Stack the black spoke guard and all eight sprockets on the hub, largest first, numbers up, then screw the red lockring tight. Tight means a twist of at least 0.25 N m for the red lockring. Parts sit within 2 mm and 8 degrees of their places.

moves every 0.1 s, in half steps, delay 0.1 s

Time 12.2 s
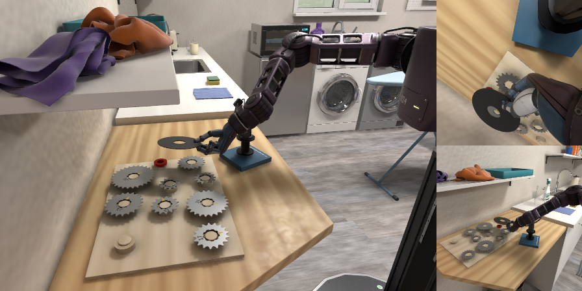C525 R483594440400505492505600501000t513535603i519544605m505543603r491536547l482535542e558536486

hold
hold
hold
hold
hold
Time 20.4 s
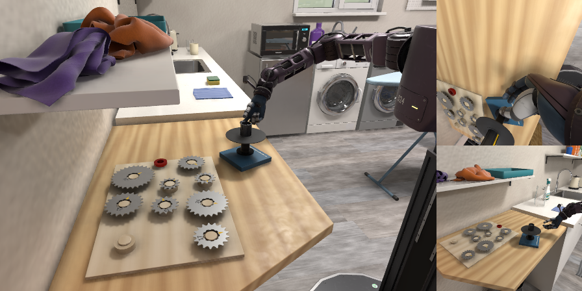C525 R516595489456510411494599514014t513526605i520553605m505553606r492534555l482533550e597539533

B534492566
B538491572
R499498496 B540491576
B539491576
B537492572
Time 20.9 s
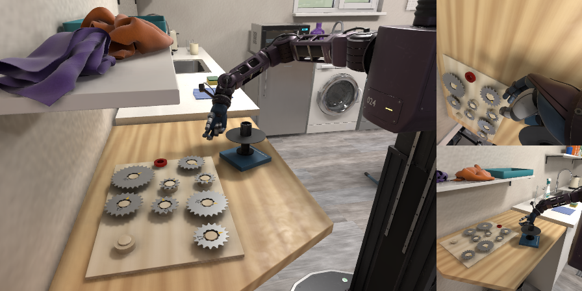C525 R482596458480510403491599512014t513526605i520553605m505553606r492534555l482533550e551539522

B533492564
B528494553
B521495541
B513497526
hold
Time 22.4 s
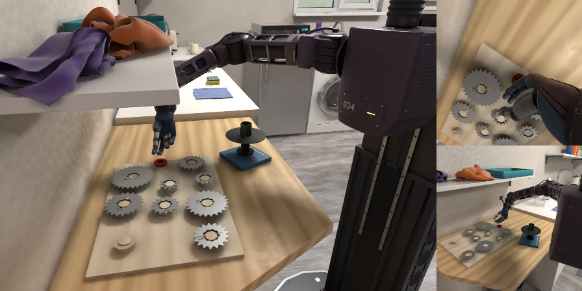C525 R449597439497545411497589545014t513526605i520553605m505553606r492534555l482533550e511535495

R445532514546508490500
R464524509535506495500
R484514506
R496504501507502499500
R503500500
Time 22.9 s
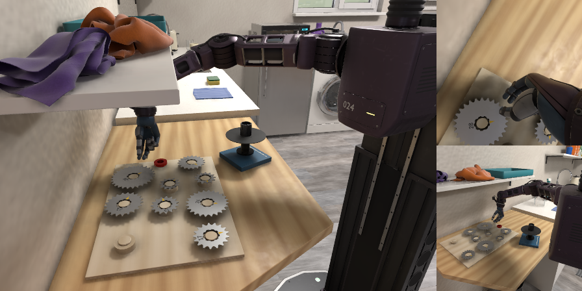C525 R441603442496565424504576565014t513526605i520553605m505553606r492534555l482533550e503536481

hold
hold
R501510492501500502500
R500522484
R500528482
R500522484
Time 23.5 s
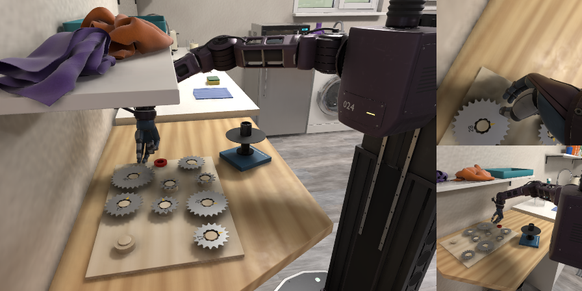C525 R440607439496566425504575566014t513526605i520553605m505553606r492534555l482533550e502537479

R501514486
R503504487
R503500482
R501498479m500501500
R501498479
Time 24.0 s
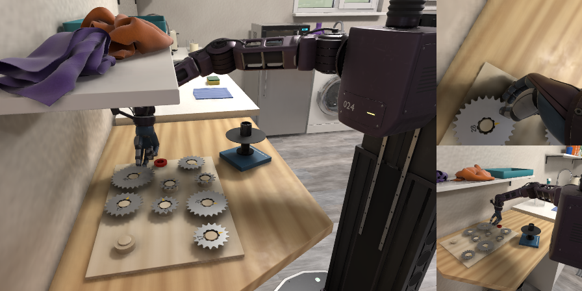C525 R440609436496566425504575566014t513526605i520553605m505552605r492534555l482533550e501539476

R502500483
Rm500501500
Rm500502500
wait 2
R502498499t500507500i500495500m500497501
hold
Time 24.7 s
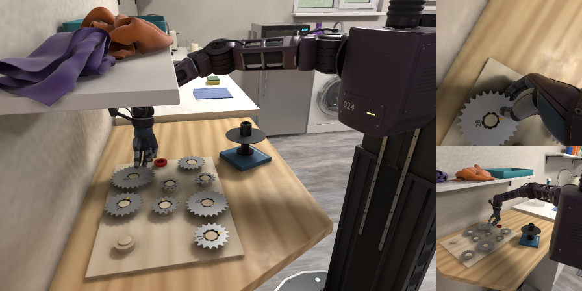C525 R440609434496566425504575566012t513527605i520552606m505551605r492534555l482533550e501539475

Rt500507500i500494500m500496501
Rt500507500i499494500m500495500
Rt500501499i499499499m500494499
Rt500503499i499498499
Rt502521491i498489496m499493496r500500499
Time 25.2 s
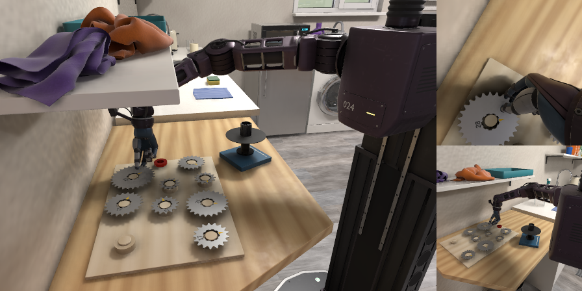C525 R440609434496566425504575566003t512531606i520548606m505546606r492534555l482533550e501539475

Rt505536481i497483493m499487492r500500498l500500498
Rt507544470i495478489m498482487l501500498
Rt507542471m500482487r500500498
R503500500496500501500i492481490m501482487r500500498l501501498
R504496502488500502500t507540472i494480489r500500498
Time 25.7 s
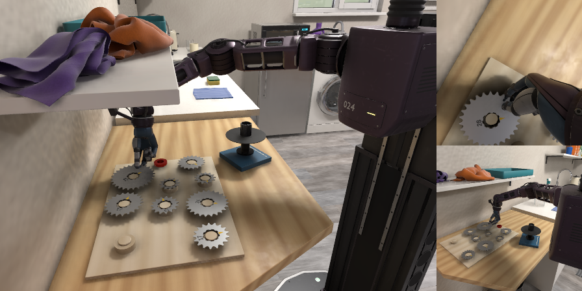C525 R440608433495564424503577564000t512536604i520545605m505545605r492534552l483533547e501539475

R504490502478500502500t507540473m499481487r500500498l500500498
R503486503470498501500
R503480503466498502500t507539473r500500498l500500498
R503478503463500502500
R504478502461500503500
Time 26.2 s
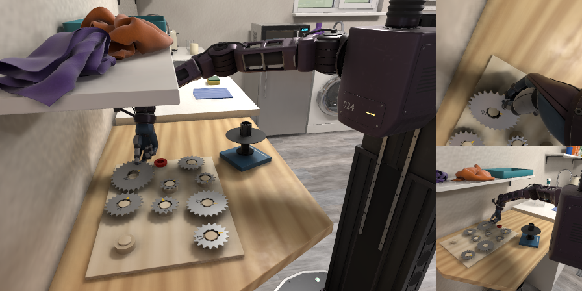C525 R440604433495543410502590543000t513536604i520544605m505544604r492534550l482533545e504542482

R501478502458500503500m499482489r500501498l500501499
R503476503461500503500
R503478500461500503500
R503480500466500502500
R503486500476500502500
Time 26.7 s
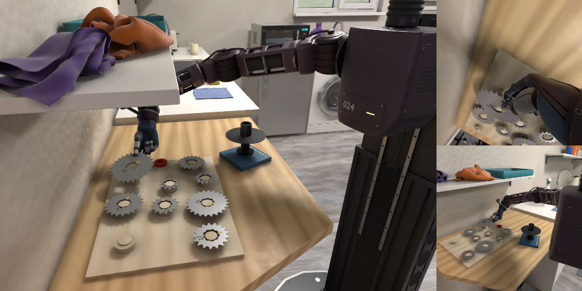C525 R440598434495512401500599512000t513536604i520544605m505544604r492535548l482534544e507548486

R503490500486500501500
R503494500493500501500i495481490m499484490r500501499l500501499
hold
hold
hold
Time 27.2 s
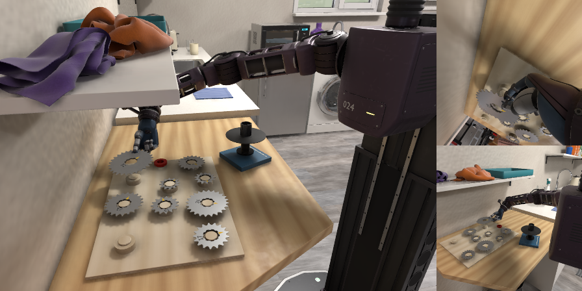C525 R440597434495505400500600505000t513536604i520544605m505544604r492536547l482535543e507550486

B499500497
B496498487
B491495472
B485493457
Rt505540472 B481492444
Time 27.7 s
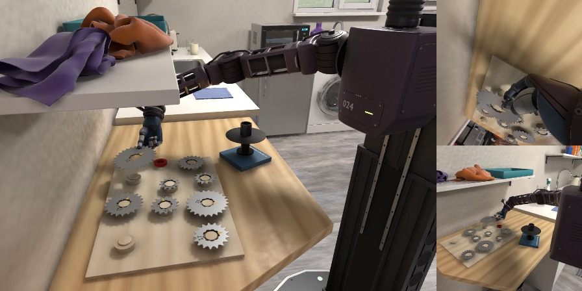C525 R443597448488505401500600505000t513536604i520544605m505544604r492536547l482535543e514550496

B477491434
B475489427
B474489423
B474489423
B475490426
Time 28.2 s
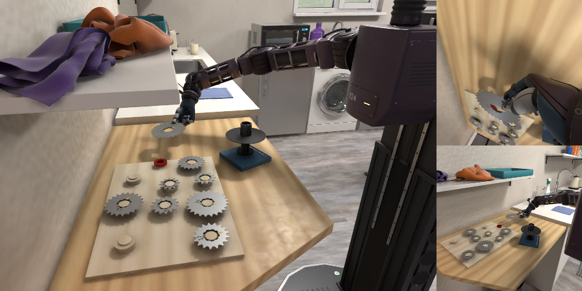C525 R465597499463505407502600505000t513536604i520544605m505544604r492536547l482535543e546550526

B477490433
B481492443
B485493454
B489495468
B495497484
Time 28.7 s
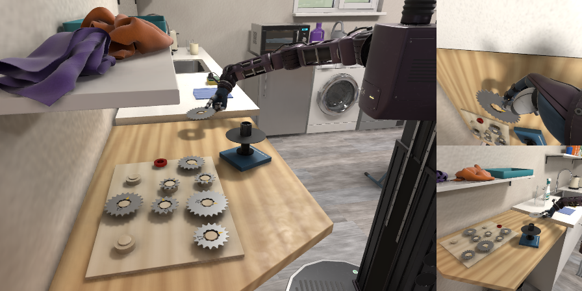C525 R490597531446505416502600504000t513536604i520544605m505544604r492536547l482535543e574550543

hold
hold
hold
hold
hold
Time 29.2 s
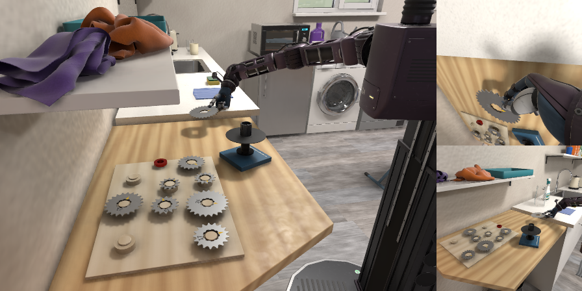C525 R490597533445505416502600504000t513536604i520544605m505544604r492536547l482535543e575550544

R512488477498498501500
R522480454498494501500t504540472m499485491
R535470430498490504500
R542462416498488504500
R545458406497488505500
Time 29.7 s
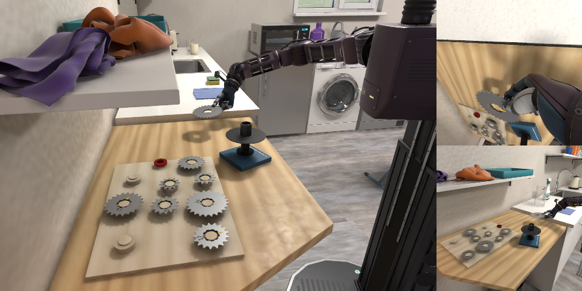C525 R496592521450503414500600504000t512536604i520544605m505544604r492536547l482535543e583546549

R545460403495486504500
R546466402495486504500
R546468402495486504500
R546472402497486505500
R546476402495486504500
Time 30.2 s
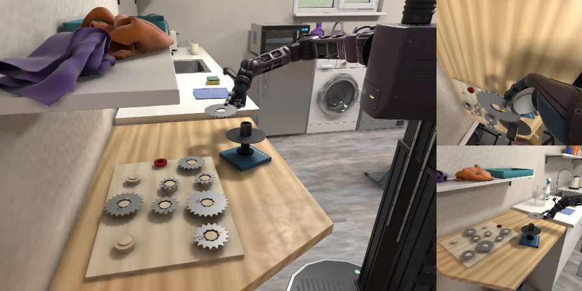C525 R508584497459499409497600500000t512536604i520544605m505544604r492536547l482535543e590542553

R547478399495486504500e498488501
R547480399495488504500
R545490401495488504500
R542500409495488504500
R534506428497490503500
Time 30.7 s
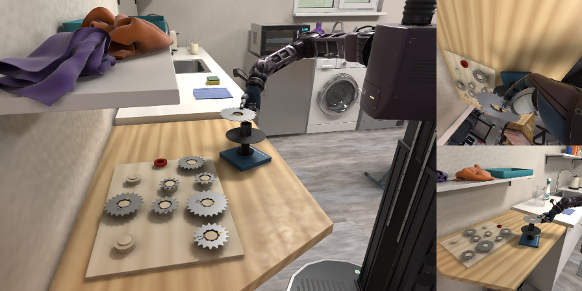C525 R519580472469494405493600496000t512536604i520544605m505544604r492536547l482535543e587541552

R523508453498494501500i496482491
R511504475498496501500
R505502491
hold
hold
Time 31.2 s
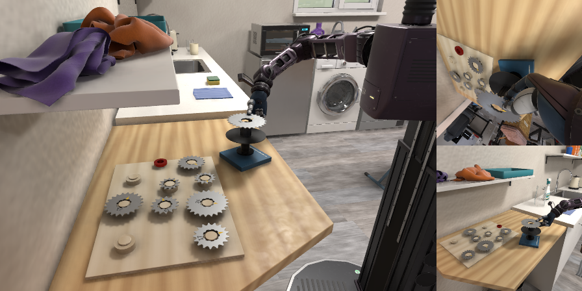C525 R522582466472493404493600495000t512536604i519544605m505544604r492536547l482535543e586542551

hold
R503502503500502497500
R504506507499504496500
R503506510496506495500
R502506509496506495500
hold
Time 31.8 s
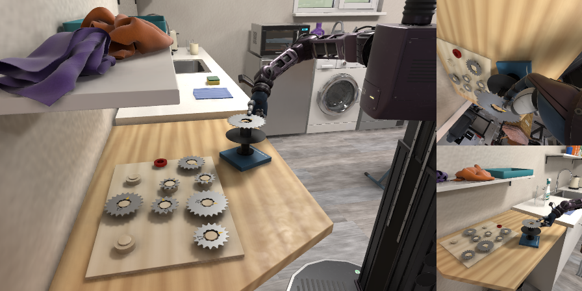C525 R522583469469492405496600493000t512536604i519544605m505544604r492536547l482535543e587542552

hold
hold
R503502497
R503506497
R502510499
R500508497i496482490m499486492
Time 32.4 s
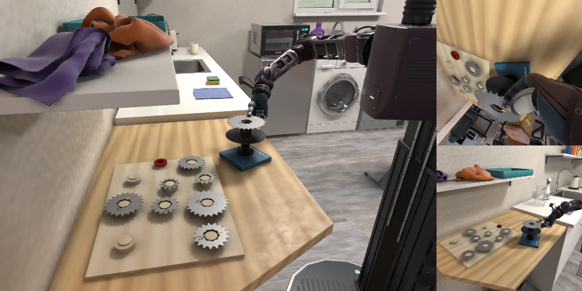C525 R523584469468492405496600493000t512536604i519544605m505544604r492536547l482535543e587543552

R500508497
R500506497
Ri496484491
R500500497
hold
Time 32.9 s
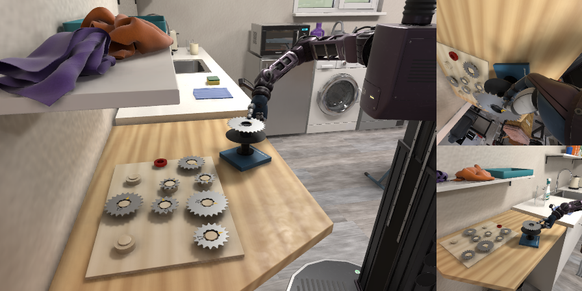C525 R522586469469492405496600493000t512536604i519543605m505544604r492536547l482535543e587544551

hold
R503498500507500496500t501523489i498491496m499492496
R504498502516500494500t501500500i501500500m500499500
R505498503526500491500t500498500i500502500m500502500
R507498505532500489500t500497500i500504500m501504500
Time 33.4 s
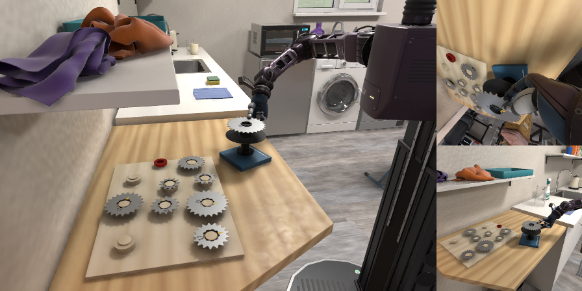C525 R523586469469503405500600503000t512533605i520545605m505545605r492536547l482535543e586540551

R505496506535500486500t500491499i500509500m500510500r500500501l500500501e475454492
R504496505535500486500t501490499i500509500m500510500r500497503l501497503
R503496503538500487500t501493500i501505501m500505501r500498505l500499503
R505498503538502487500t501498500r500499503l501498504
R505496503538502487500r500500502l500500504
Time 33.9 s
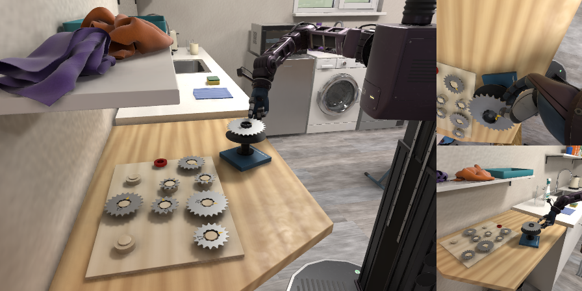C525 R524587472470535411511594533018t512524604i520554606m505555605r492534551l482533546e579530548

R504498502535500486500r500501503
R503500500537500488500l500500502
R500504500537500488500r500500503
R500504500535500489500l500500501
R502504499528500490500
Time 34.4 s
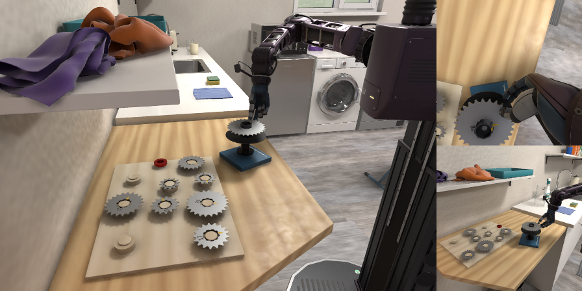C525 R524588473475563427520577560017t513525604i520554606m505554605r492534555l482533549e569523541

R502508499519500495500
R503512497510500497500
R502516499
R502516499502500499500
R502516499e496504498
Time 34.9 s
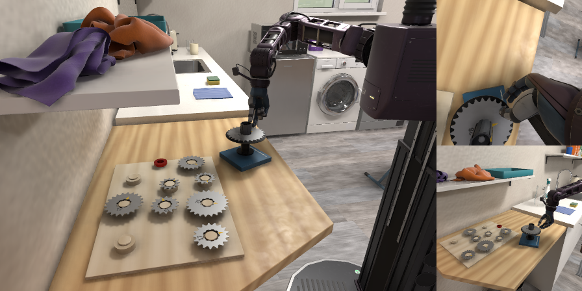C525 R525591473477570433522571567017t513525604i520554606m505554605r492534555l482533550e566523538

R502514496e496502498
Re497498497
hold
hold
R502498499
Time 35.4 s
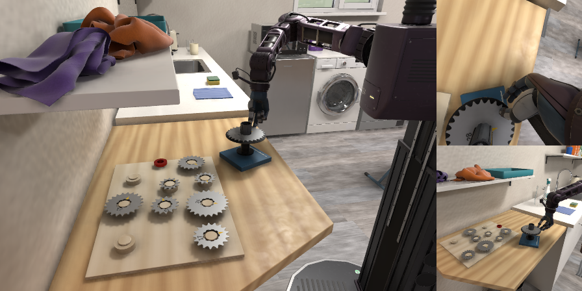C525 R525593473477571433522571567017t513525604i520554606m505554605r492534555l482533550e565523538

hold
R503494503
R507480515
R509472524
R510476525
R508484516
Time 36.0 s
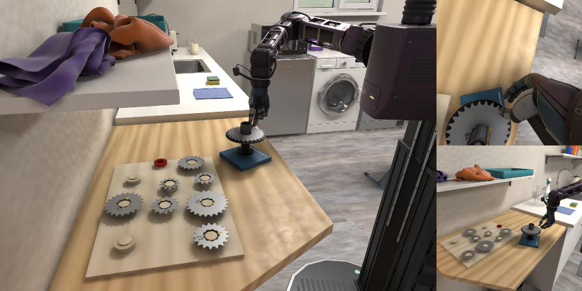C525 R526590477477570433522571567017t513525604i520554606m505554605r492534555l482533550e569521541

hold
hold
hold
R495480481500502500500t500503499i500497499m500499499
R487460462t501510497i499494498m500495498r500500499l501500499
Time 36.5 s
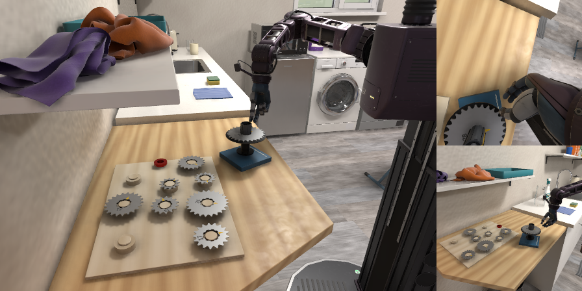C525 R526588478477570433522571567017t513525604i520554606m505554605r492534555l482533550e570520541

R478444435498506501500t500504499i499497499m500498499r499500500l501500500
R471442418498506501500t501510497i499495498m500495498r500500498l500500499
R466456401497508500500t502516494i499492497m499492497r500500497l500500498e440468430
R462476394497508500500e437478420
R460490388497508503500t499489504i501507502m500505503r500500502l500500501e436488410
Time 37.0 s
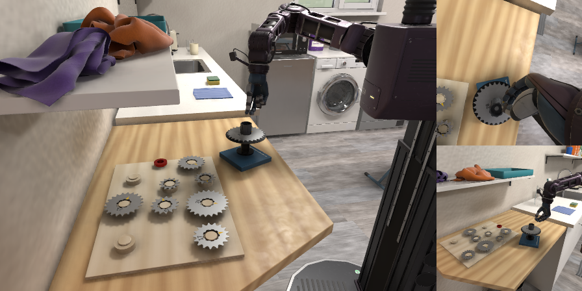C525 R520576460474570433526572565000t514539600i519546603m505546602r492534553l482533548e557513526

R460498388497506503500r500500502e442496408
R461508392497506503500
R462520394498508501500r500500501
R464542400498508501500
R467560406497508503500
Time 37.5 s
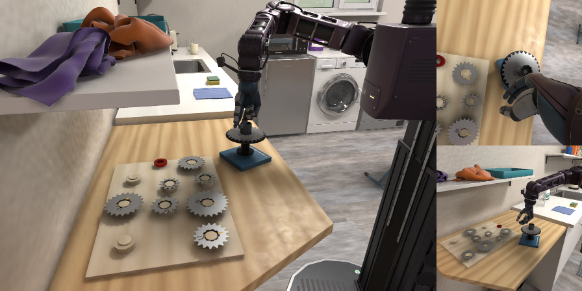C525 R509578433469568434529573562013t513527605i520553605m505552605r492534555l482533550e544516502

R470572413497508503500
R471574418497508503500
R471576418497508503500
R472572422497506503500
R479558440500504503500
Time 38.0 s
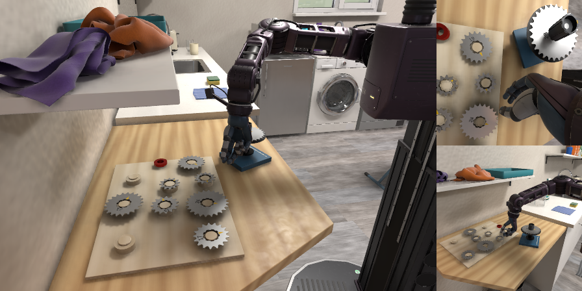C525 R501596412464566434533575558014t513526605i520553605m505552605r492534555l482533550e539530479

R487540462500504503500
R493520482e503550487
R499506496
R500502503
hold
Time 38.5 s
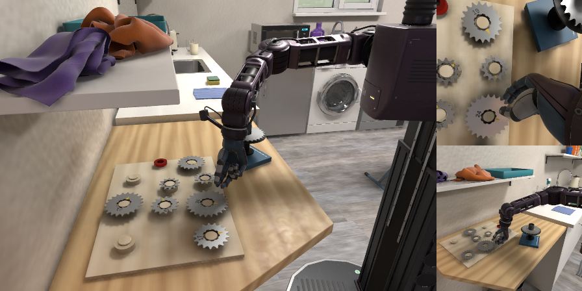C525 R498603405463566435533575557014t513526605i520553605m505552605r492534555l482533550e539539474

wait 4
R503498500
hold
hold
hold
R502512499e502516499
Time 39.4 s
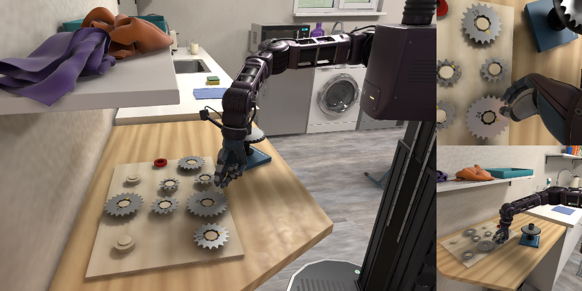C525 R499603405462566435533575557014t513526605i520553605m505552605r492534555l482533550e539539474

R502524499e504532502
R503530497e506538501
R503524497e504528499
R502514496e503520495
R498504491e504516492
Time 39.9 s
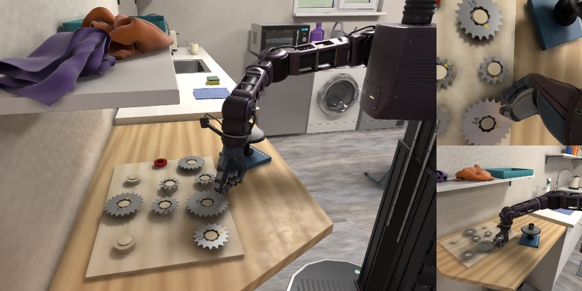C525 R498609404462566435533575557014t513526605i520553605m505552605r492534555l482533550e540546474

R495500488e505516491
R493500485e506516485
R493500485e506510485
R495500488e504510486
R499500493
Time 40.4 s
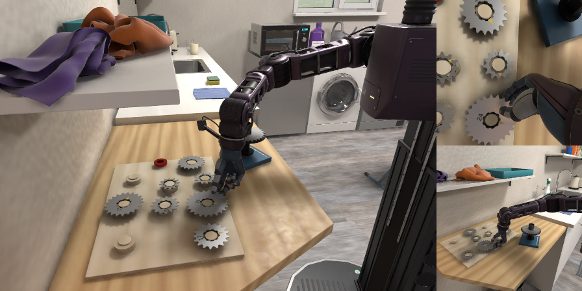C525 R497609401462566435533575557014t513526605i520553605m505552605r492534555l482533550e541549470

hold
hold
Rt500506500i500496500m500496500
hold
Rt500506500i500496500m500495500
R502498499t500505500i500496500m500495500
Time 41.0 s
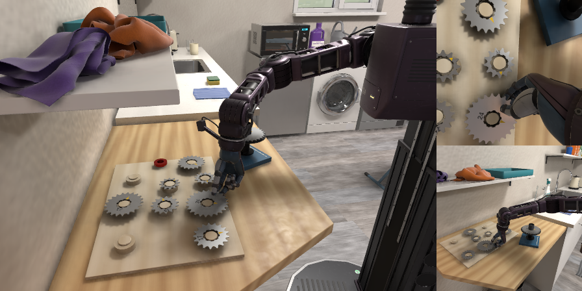C525 R497609401462566435533575557006t513531605i520550605m505549605r492534555l482533550e541549470

Ri500496500m500495500
Rt500508497i499497499m500496498
Rt503524489i498490496m499490494r500501498l500500499
Rt505536477i496484492m499484489r500500497l501500498
R502500499498500501500t506538473i496481490m499481487
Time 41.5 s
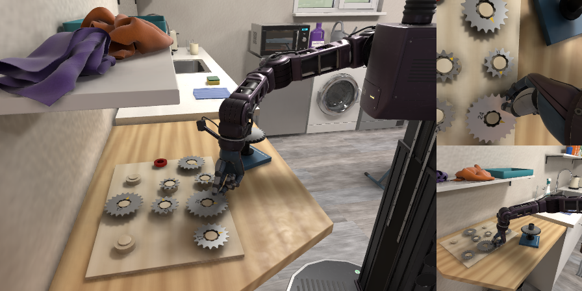C525 R497608401462566435533575557000t513536604i518547605m504546605r492534554l482533549e541549470

R503496500493500504500t506536475i498480490m499480487r500500498l501500498
R503492503485500507500t507534476i500480489r500500498l500500498
R503488503477500513500t506534477r500500498e501520551
R501484502470500517500i497481490r500500498l500500498e507534562
R503480500467500520500
